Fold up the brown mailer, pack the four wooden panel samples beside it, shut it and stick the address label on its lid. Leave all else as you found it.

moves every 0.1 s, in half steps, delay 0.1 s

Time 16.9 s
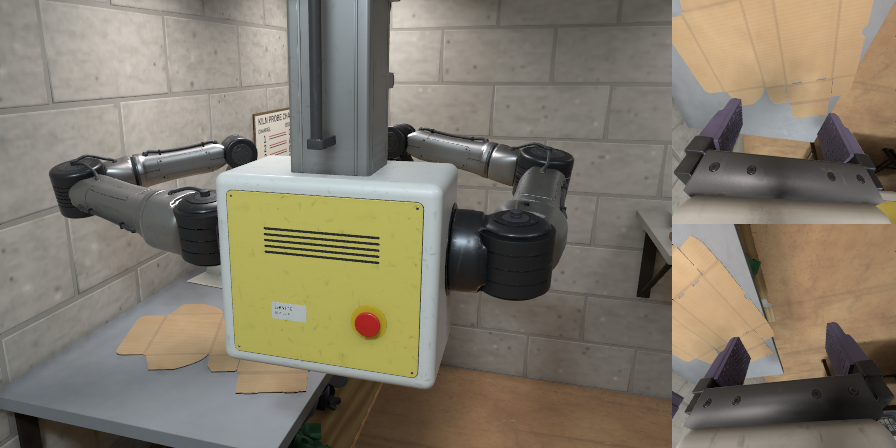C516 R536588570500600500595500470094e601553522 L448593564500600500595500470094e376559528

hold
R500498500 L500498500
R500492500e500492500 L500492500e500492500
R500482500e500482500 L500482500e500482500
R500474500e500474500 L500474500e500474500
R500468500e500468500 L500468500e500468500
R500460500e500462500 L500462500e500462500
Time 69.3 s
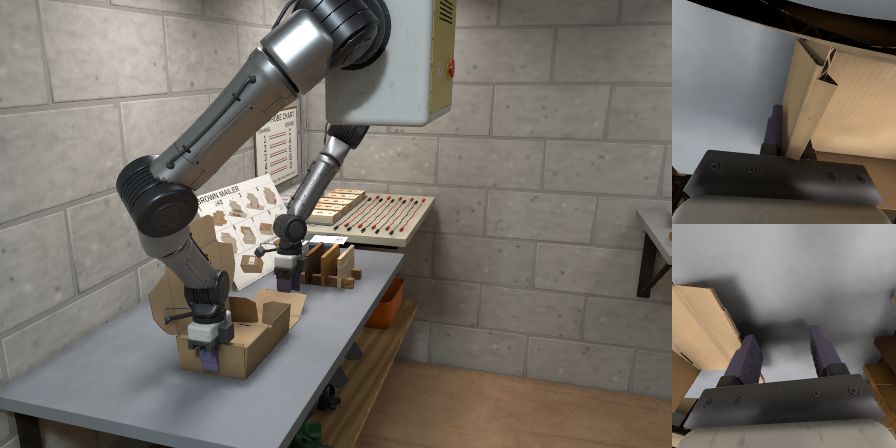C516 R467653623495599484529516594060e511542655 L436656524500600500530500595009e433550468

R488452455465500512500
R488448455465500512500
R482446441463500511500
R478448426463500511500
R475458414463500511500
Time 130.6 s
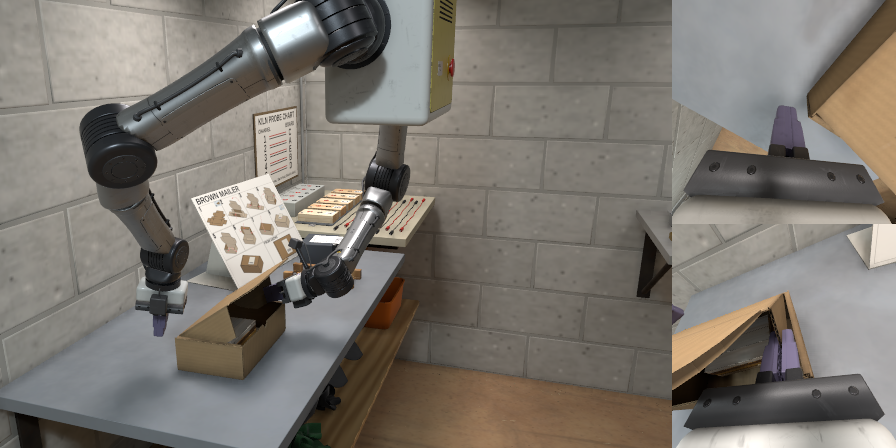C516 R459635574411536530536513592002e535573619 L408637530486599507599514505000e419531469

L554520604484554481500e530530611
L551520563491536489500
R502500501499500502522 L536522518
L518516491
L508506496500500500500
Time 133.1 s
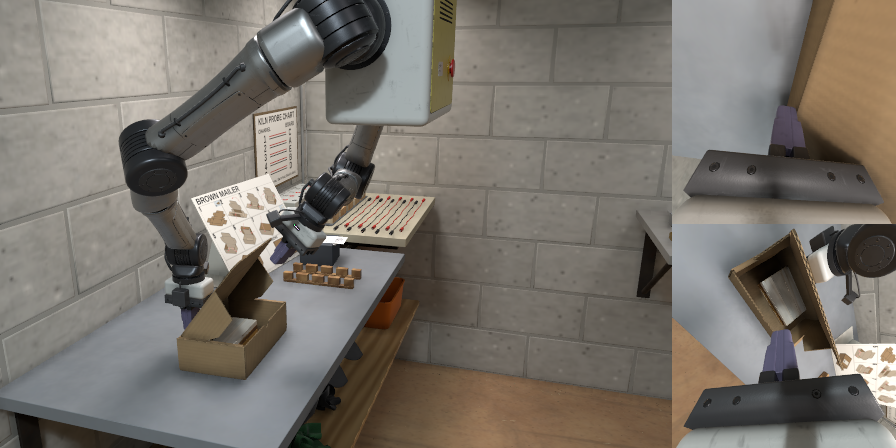C516 R466600538444582511426445538000e505569613 L420643546498600501596502473000e425538489

R456478476526474479500
R484492491
hold
R500500500500500500500
hold
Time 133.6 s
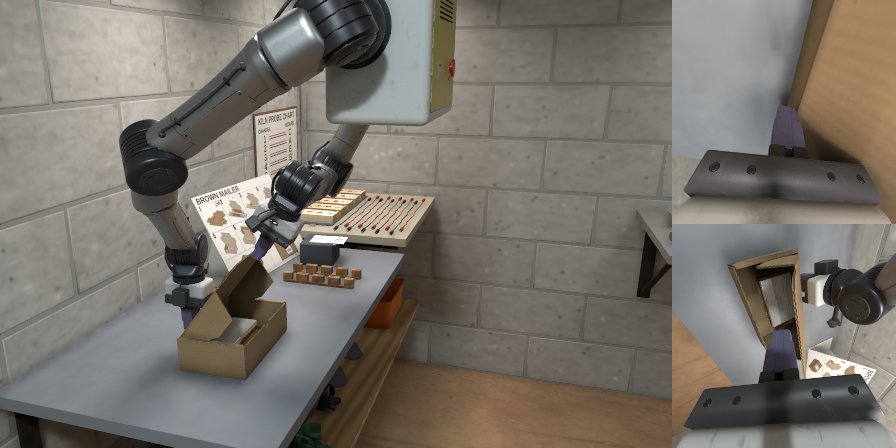C516 R460597535451586515417448522000e496567608 L420643546498600501596503473000e425538489

hold
hold
R480496508
R461492514497500500500
R465502512
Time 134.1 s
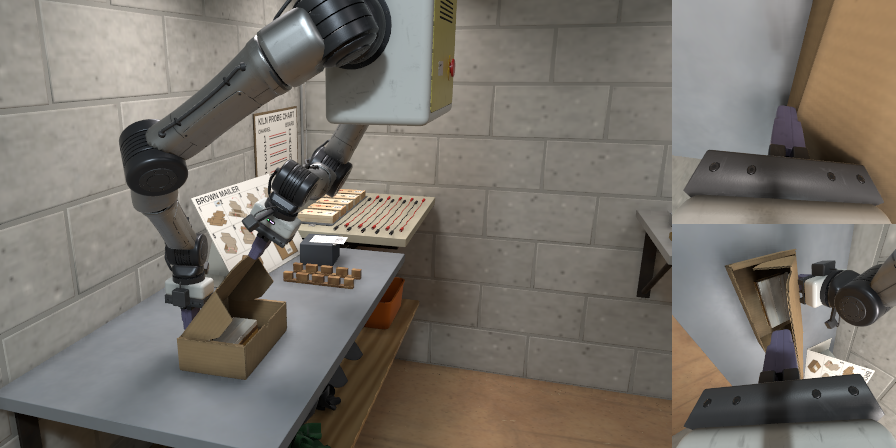C516 R456596536450586514417448523000e495566609 L420643546498600501596503473000e425538489

R487516505
R506524499 L501502498500500497500
R511524498 L500502500499500494500
R517532497
R521540495
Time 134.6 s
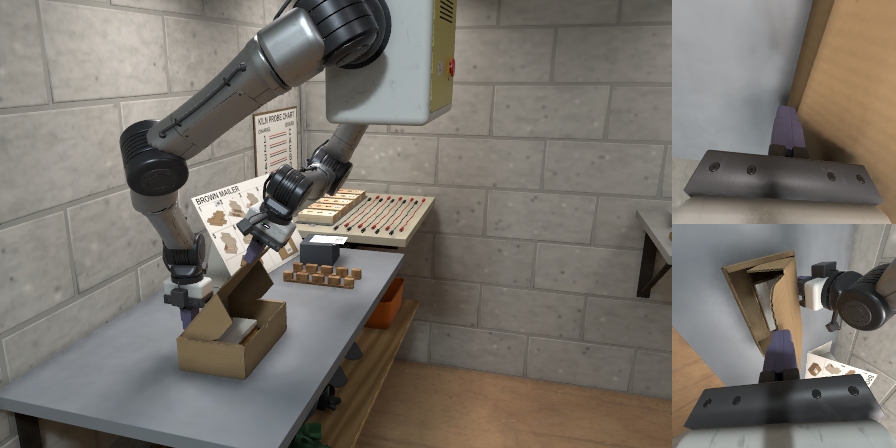C516 R457600536451586514417449523000e496566610 L419643546500600500596500473000e426538489

R522552496501500506500 L503502500499498502500
R517560497504500512500 L503500500499498504500
R510566500505500518500e519512494 L506500499503500507500
R502570501506500523500e516510491 L506500499503500509500
R495572504508500527500e515510486 L506500499503500509500
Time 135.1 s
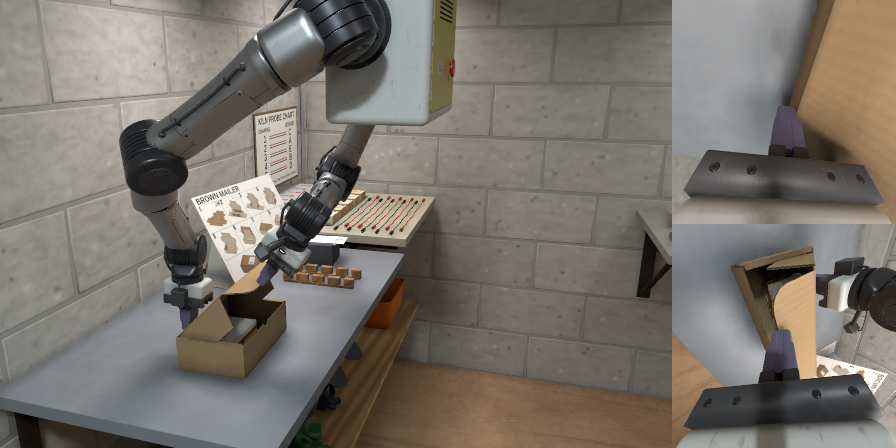C516 R463615534442579517424439522000e503570607 L419643546494600502596506474000e425538489

R491572503507500529500e515510481 L503500500502500511500e501504491
R481570506508500530500e512510476 L503500500506500516500e505512482
R474564509509500533500e506508470 L502498501507500522500
R469554510510500534500 L501498498506500526500
R466544510510500534500 L500500500507500529500
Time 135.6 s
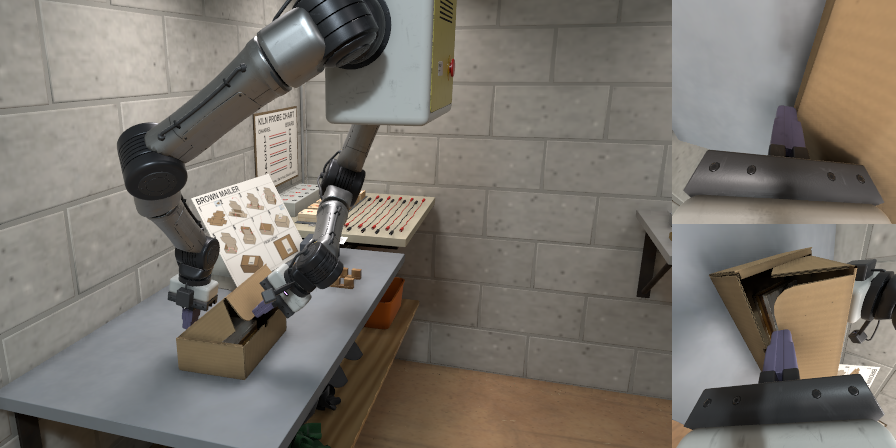C516 R458630536424561521441421517000e505572602 L419642547480598505594520474000e426539486

R477528508507500522500 L500500500508500530500
R493514503 L501500498510500531500
R504506501 L501500498510500534500
R506504499 L504504498509500536500
R508502499 L504504498509500533500
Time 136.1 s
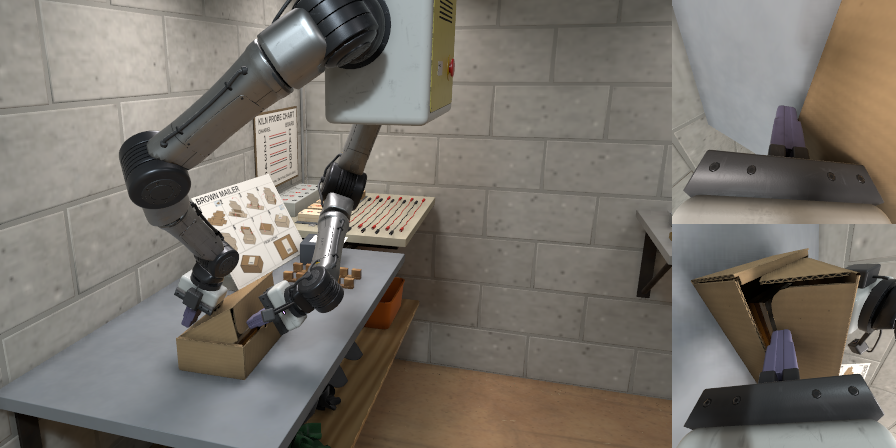C516 R456636537417551523451414514000e506573597 L418641547455589512586546476000e428542484

R509500497 L504504498509500528500
R515494496 L504506498507500525500
R522486493 L506508499506500519500
R534478490497500491500 L504508498504500512500
R546476486494500481500
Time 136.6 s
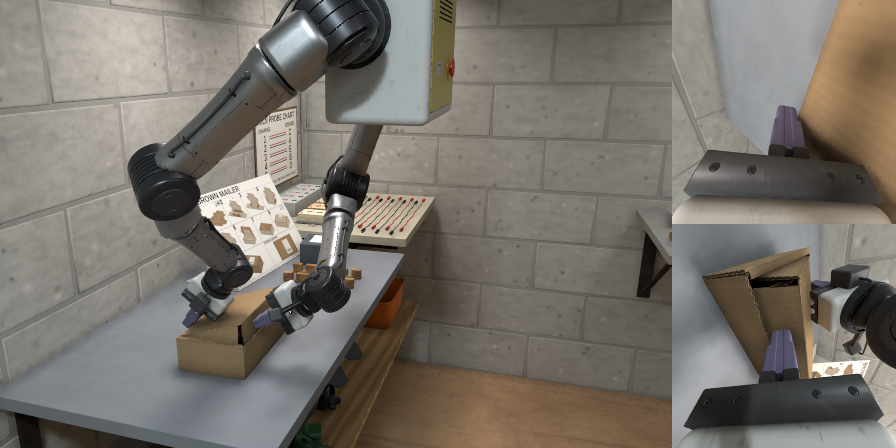C516 R461634535418553523449415515000e508574597 L418641547440578517575563480000e432548483

R535484492496500485500
hold
hold
L503504500500500503500
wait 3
R517492541500500497524e502492546 L516470494497500491500e476476488
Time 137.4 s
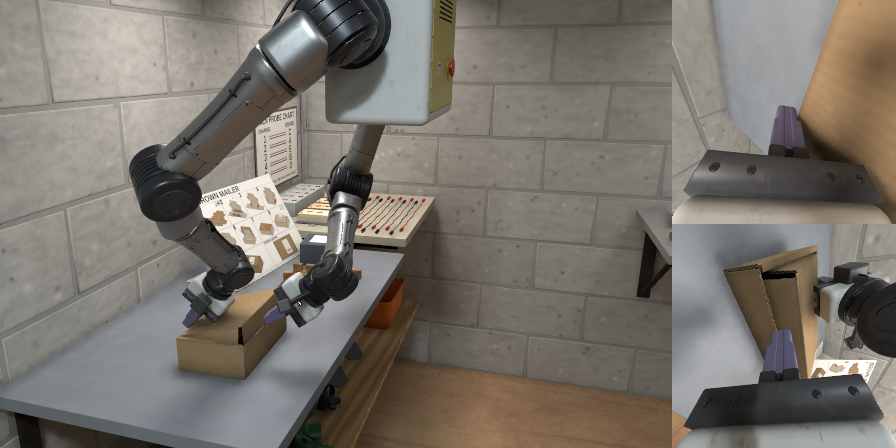C516 R465632534422558522444419516000e510574599 L418641547439577517575563479000e432548483

R535486583e513484587 L534440490494500477500e458452476
R542484612e523476606 L552434488492500470500e461452473
R541484609498500499500e529472605 L574454481491500467500e477470477
R544484604500500497500e531466602 L590468475491500467500e488484479
R542484605e535462597 L593476475491500467500e493492483
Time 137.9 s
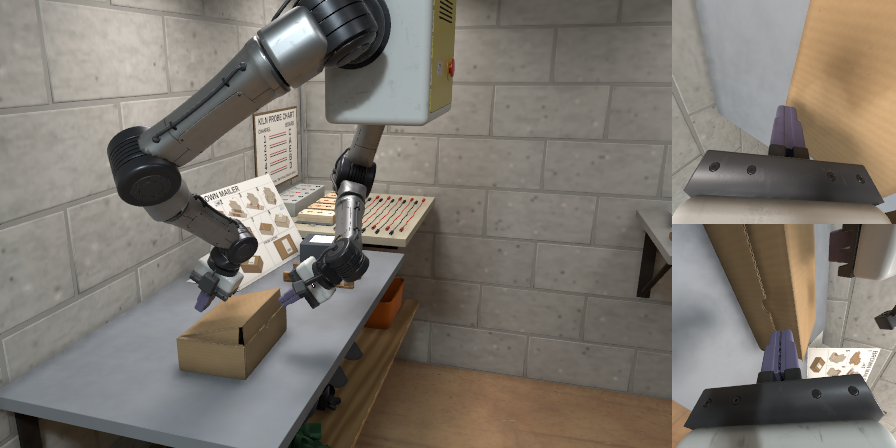C516 R474628556423560521442420517009e516568624 L432629543458590512587544476000e424539477

R538484607501500498500e535456593 L590496475491500467500e502504490
R538484607e536448591 L583522475490500469500e511516495
R538482607499500502500e540444586 L559542482493500478500
R536482606501500506500e543442579 L529548493
R533482606503500507500e545440572 L509546497
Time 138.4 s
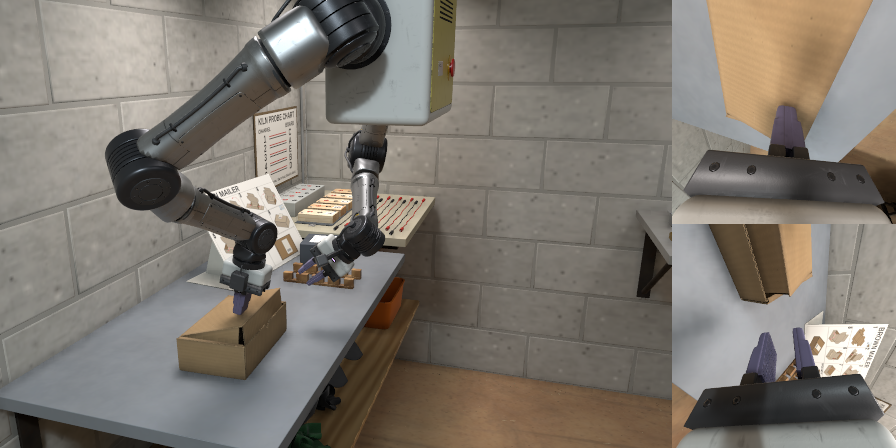C516 R484624583423561521442420517024e526555647 L450632538480598505594521474000e427543476

R536482606501500508500e545438568 L506542499
R534482609503500509500e546436564 L504536498
R531480607503500509500e546434556 L503526500
R531480607503500509500e546430549 L503514500
R533480606501500508500e545430544 L503498500
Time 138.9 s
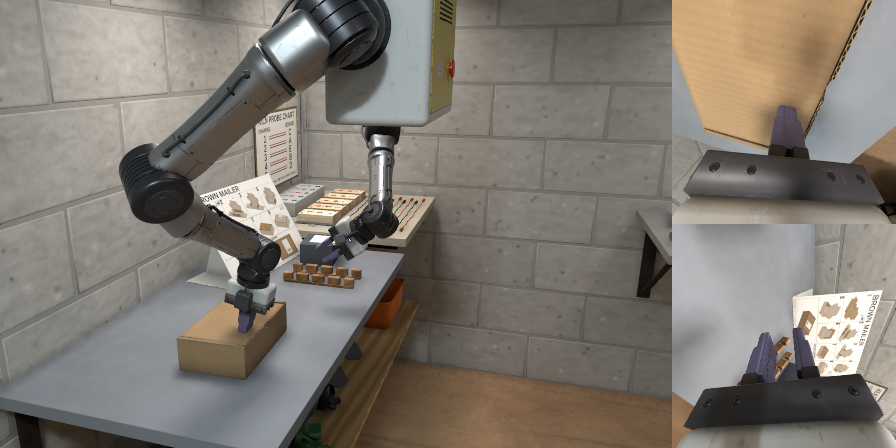C516 R493619611419554522448416515024e538538663 L451641537480598505594521474000e430547477

R534480609501500508500e546430539 L500462500499500494500
R533480606504500508500e543436533 L494422501496500488500
R531480607504500508500e541438526 L474400506495500487500
R529480605501500508500 L463402511496500485500
R534480609501500508500 L452406513496498485500
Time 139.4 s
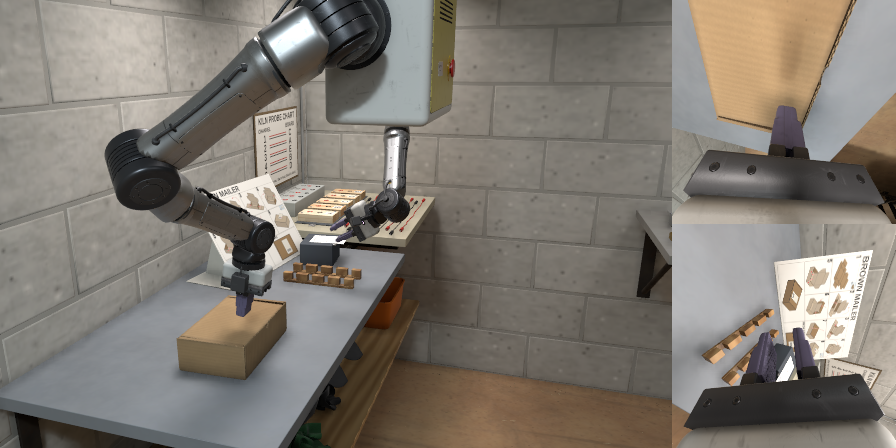C516 R501613639415547523454412512024e549520671 L449626538487599503595513473000e422535474

R533482606503500509500 L448410515496500485500
R531480607503502509500 L443412516496500488500
R531480607501502508500 L448418515496500488500
R532480608503500507500 L467448509
R533480606504500508500 L488480504
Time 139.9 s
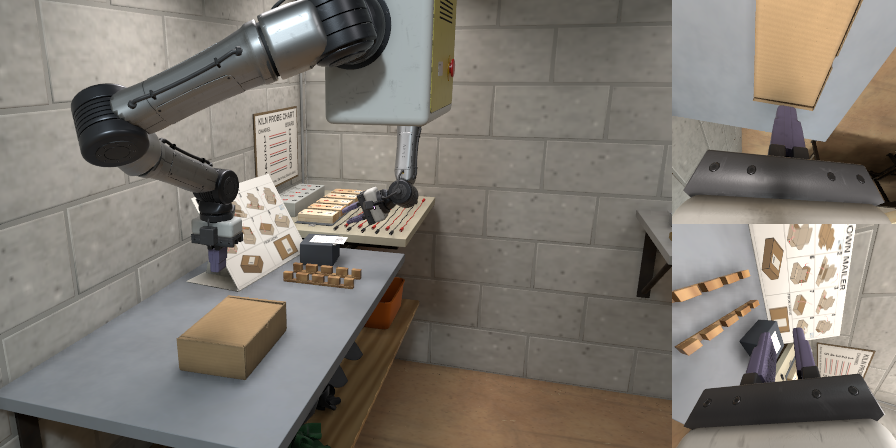C516 R509609664412541524461409511024e556511673 L437605542498600500596502473000e415522472

R533480606503500509500
R533480606501500508500
R532480608501500508500e496498502
R530482601503502507500 Le498494503
R515488562
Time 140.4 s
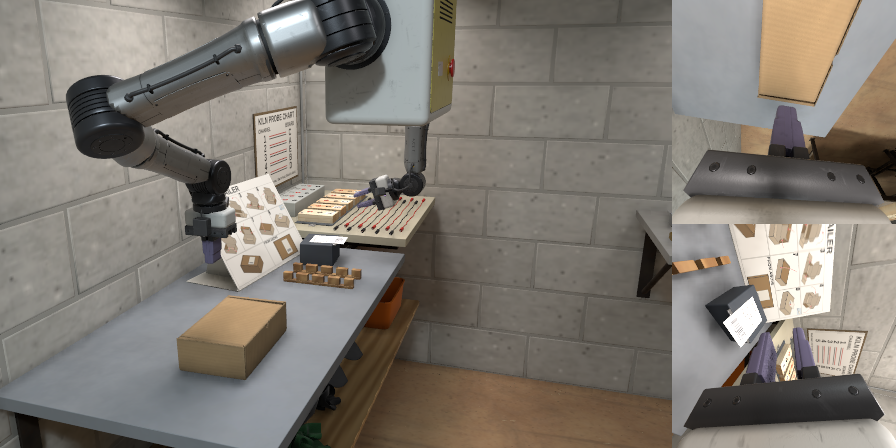C516 R518604693409533524468406509024e559507673 L435602542500600500596500473000e414520472

R507496522500500503500
hold
hold
hold
R500508500e503508500 L500508500e500508500
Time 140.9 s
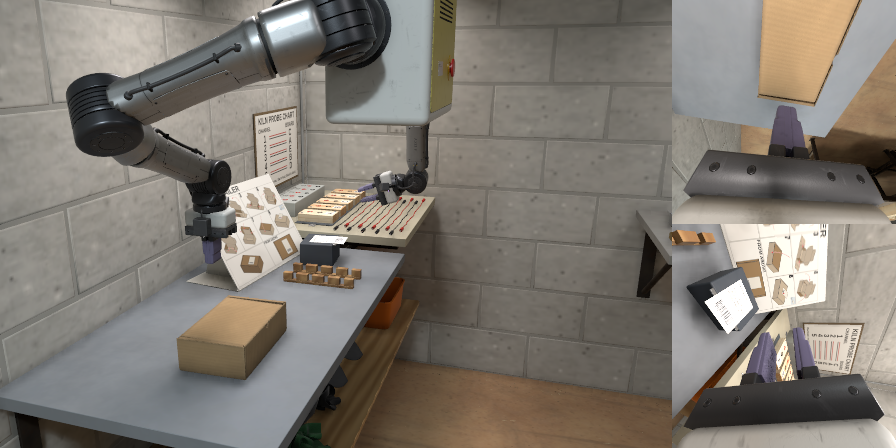C516 R520602700408531524470405509024e558508673 L435602542499600500596500473000e414519472

R500524500e503522500 L500524500e500524500
R498540499e500540500 L501540498e500540500
R500552500e496552499 L501552498e502548501
R500554500e496554499 L500552500e502550501
R500552500e498552499 L500552500e502550501
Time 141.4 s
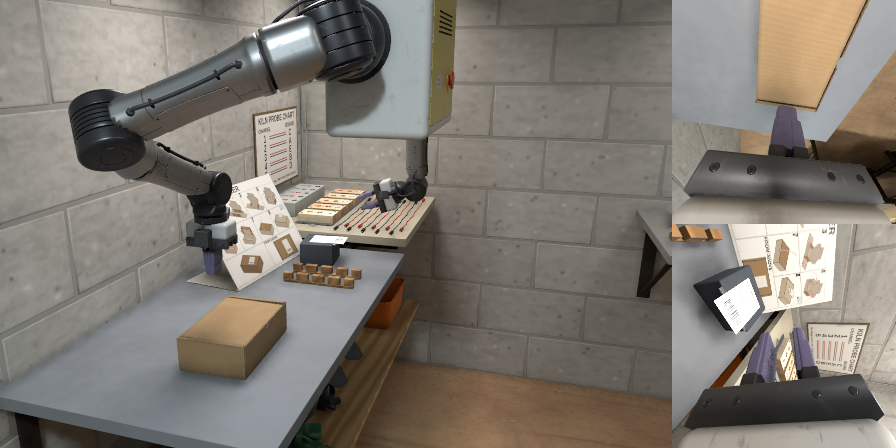C516 R520610701408531525470405509024e558515673 L435610542500600500596500474000e414526473

R500546500e500544500 L499546502e500546500
R500544500e500544500 L500544500e500544500
R500542500e500542500 L500540500e500542500
R500534500e504534501 L500534500e498538499
R501520498e508518503 L500520500e497524498
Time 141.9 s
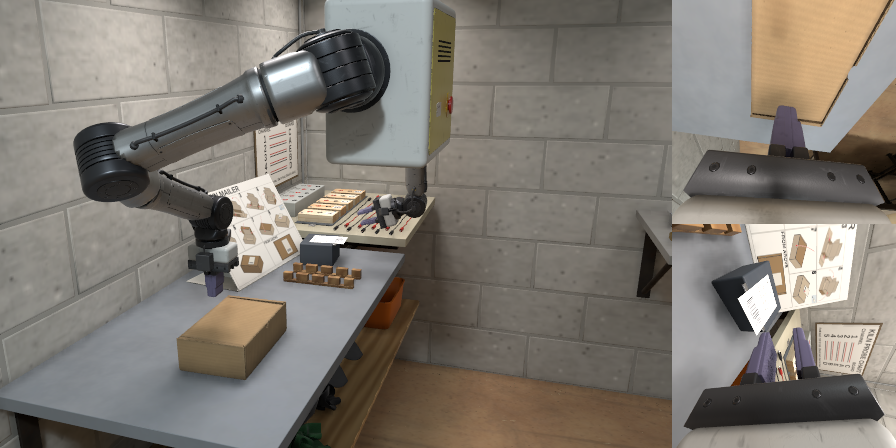C516 R520623701408531525470405509024e558530673 L436624542500600500596500473000e414541473

hold
hold
R499500502
hold
hold
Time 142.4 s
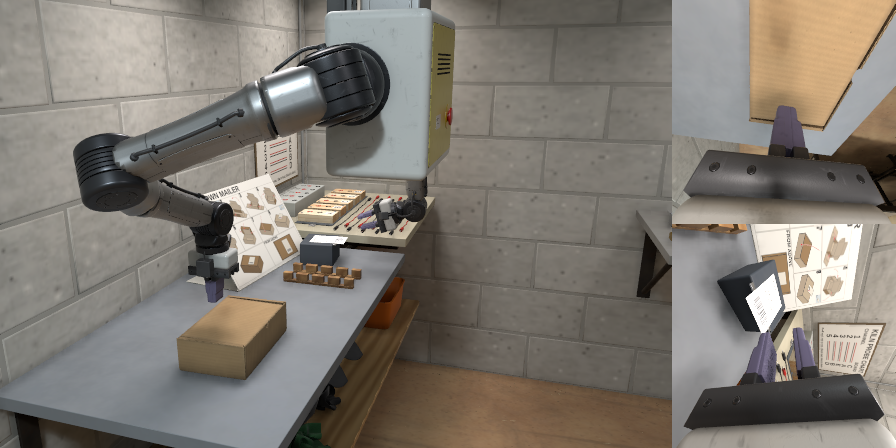C516 R520625701408531525470405509024e558530673 L435625542499600500596500473000e414542473

R489524502
R475558507503500500500e475560487
R457574509 L498500499
R446568511
R443544516
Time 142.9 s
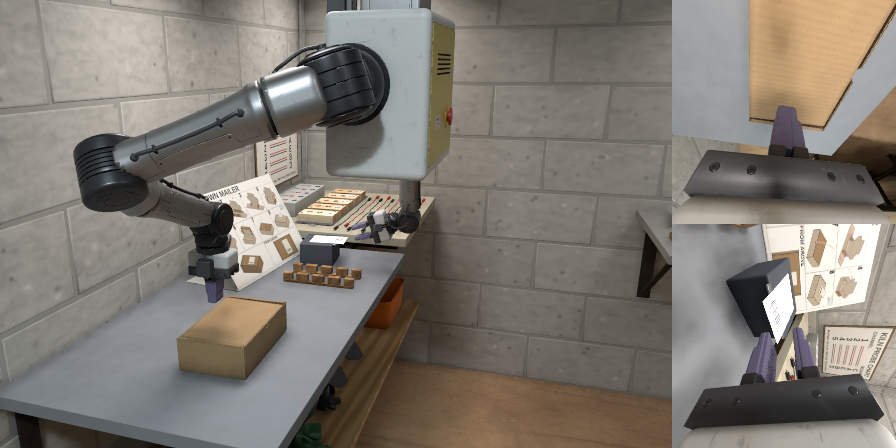C516 R512637702408531524470405508024e552544670 L436625542499600500596500473000e414542473

R453522516
R470506511
R481502506
R491500503
hold
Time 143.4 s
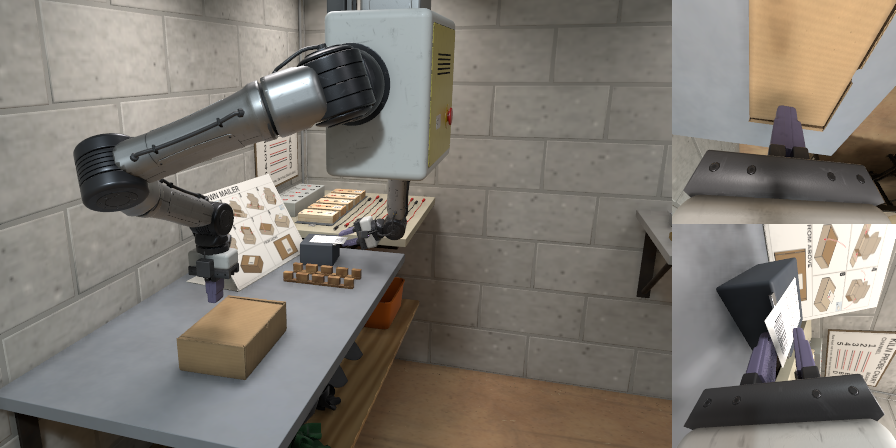C516 R505640705408531525470405508024e548548669 L435625542499600500596500473000e414542473

R500500500
R500500500500502500476
hold
R500500500500500500500
hold
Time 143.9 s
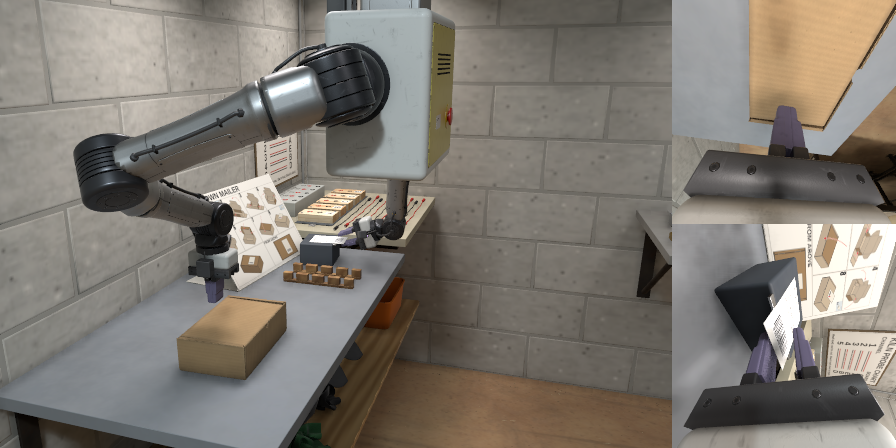C516 R504640705408531526470405508019e548548669 L435625542499600500596500473000e414542473

hold
hold
hold
R501496498
R500482500
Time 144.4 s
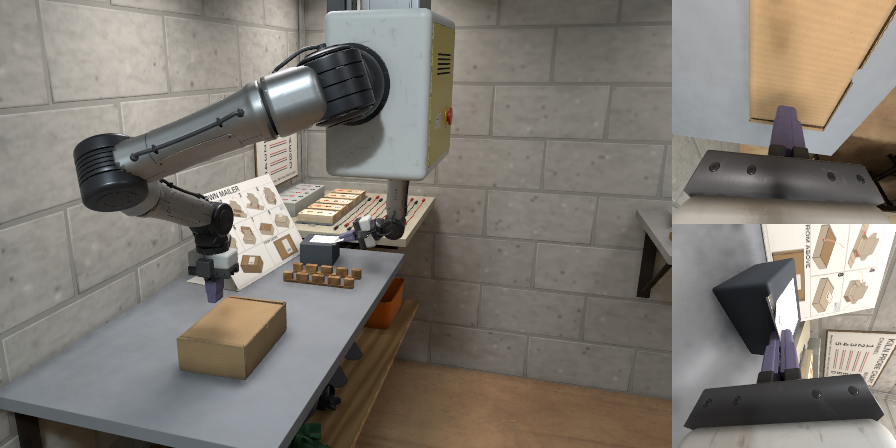C516 R504639705408530525471405507000e548547669 L435625542499600500596500473000e414542473

R498458499
R498438499
R499420494
R498408486
R488428458
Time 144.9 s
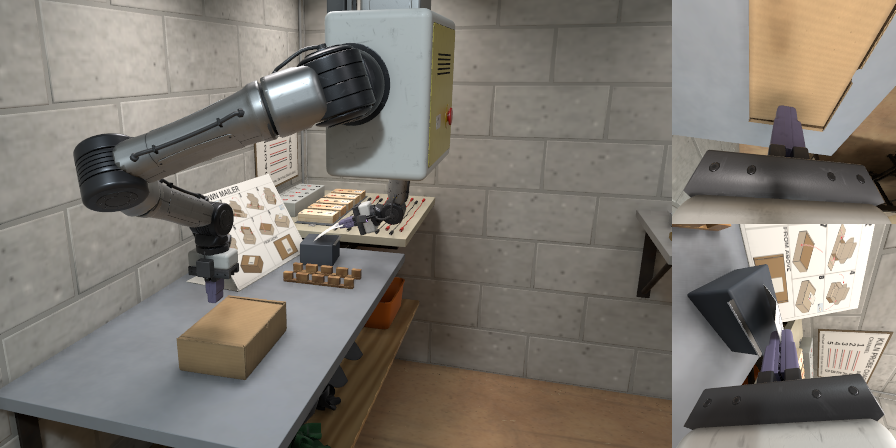C516 R504623703408531526470405508000e557529674 L435625542500600500596500473000e414542473

R476462422500500500500
R464490397
R463498396
R466500398499500502500
R466500398499502502500
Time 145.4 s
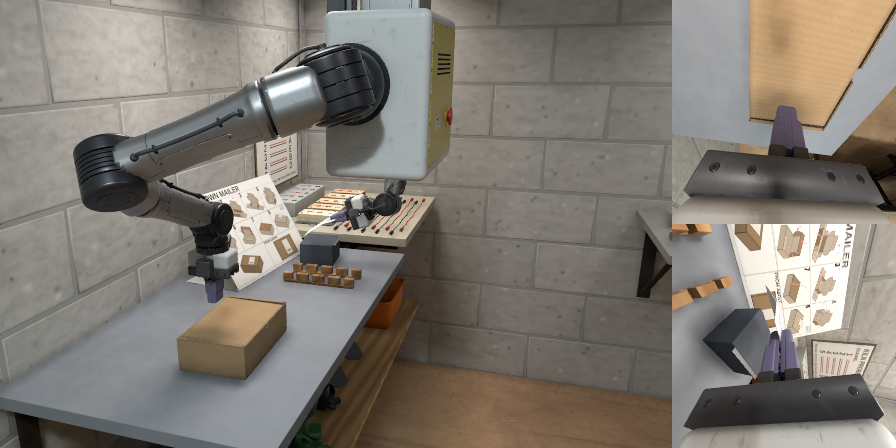C516 R496617680409531526470405508000e560525674 L435625542500600500596500473000e414542473

R464500394e474520502
R464500397
R463500399500500500500
R466502398
R464500397500502500500
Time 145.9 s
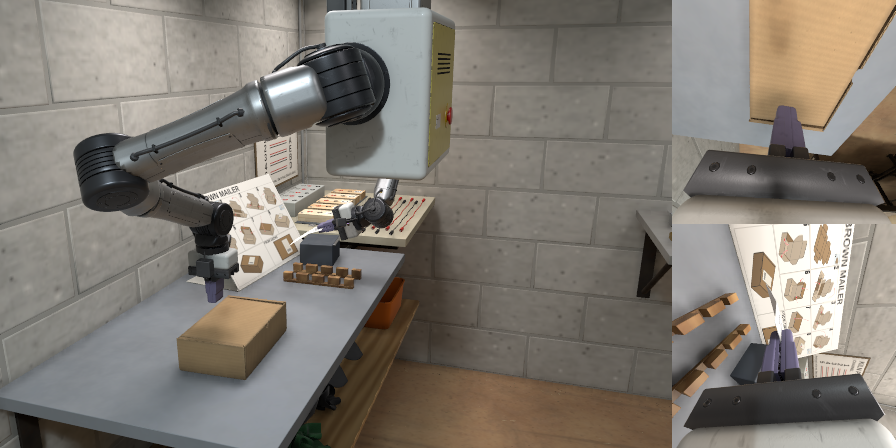C516 R488618656409531527470405509000e554530674 L435625542499600500596500473000e414542473

R466500398
R464500397
R464500397e448562481
R464500397e441564476
R465500400500502500500e444568468
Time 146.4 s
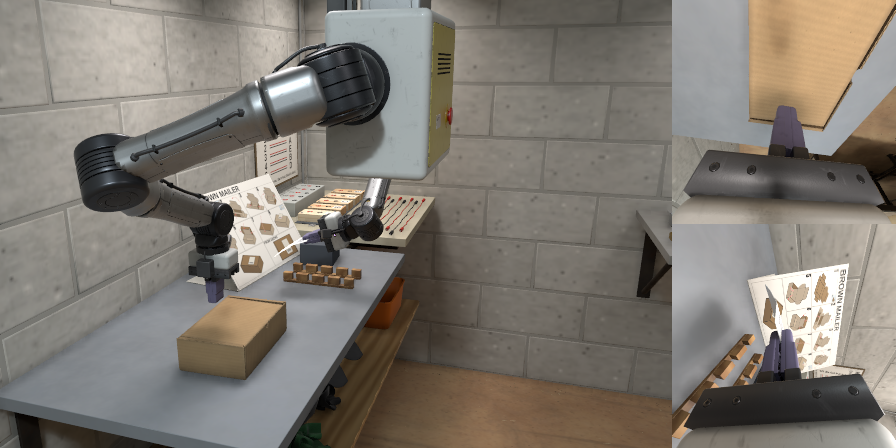C516 R479618629409531528470405509000e544544671 L436625542500600500596500473000e414542473

R466500398e444572461
R467500397e443572456
R464500397e443572448
R464500397499502502500e443570441
R466502398e444568434
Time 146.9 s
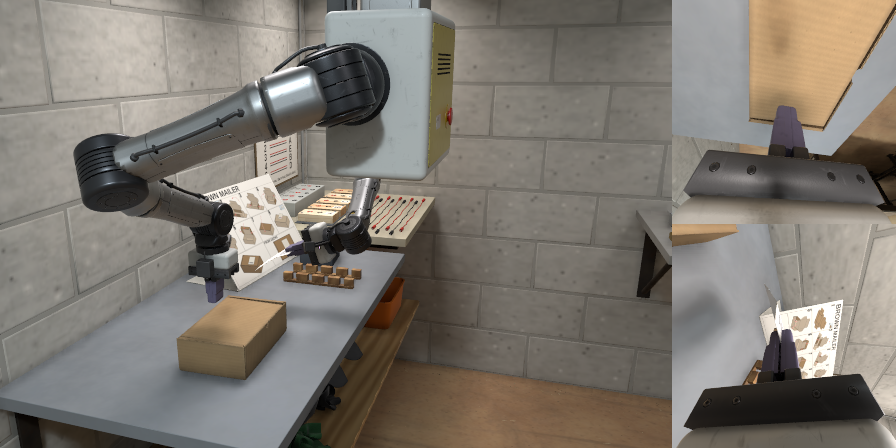C516 R469617602410531529470405509000e529563661 L435625542499600500596500473000e414542473

R463502399e445564428
R460504399e446560423
R458506400500502500500e447556419
R457510401e449552413
R455512403e451544412
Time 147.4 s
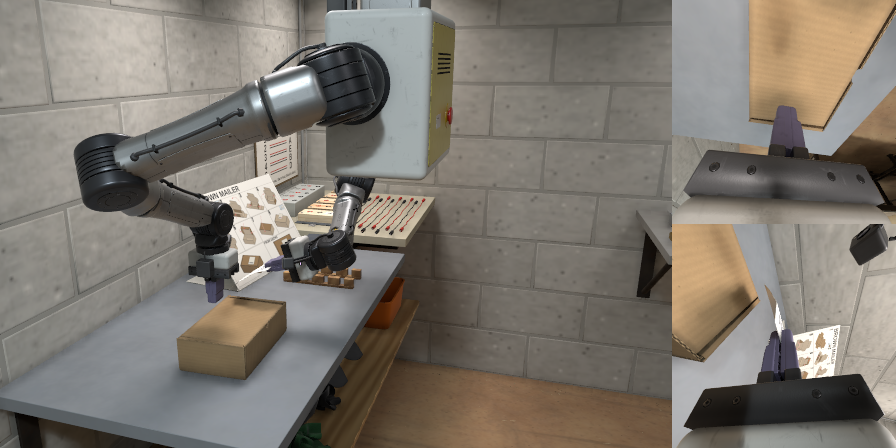C516 R458619573410531531471405510000e512582637 L435625542499600500596500473000e414542473

R454512405e455538410
R454512405e458532407
R468508431e469522432
R486502468500500500500e487508469
L500500503501500498500
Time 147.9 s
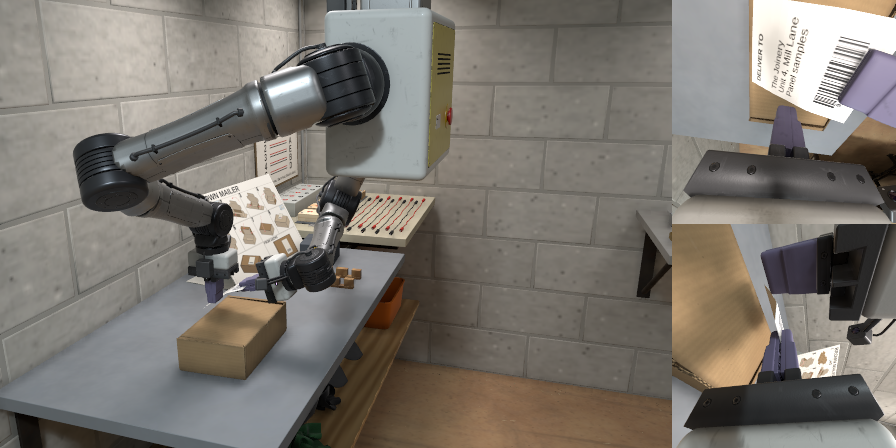C516 R449621554410531531471405510000e503589619 L435625541499600500596500473000e414542473

hold
hold
R501510498 L501502530499500502512
R506522499 L504504561
R518536495501498506500 L505504584502500501500
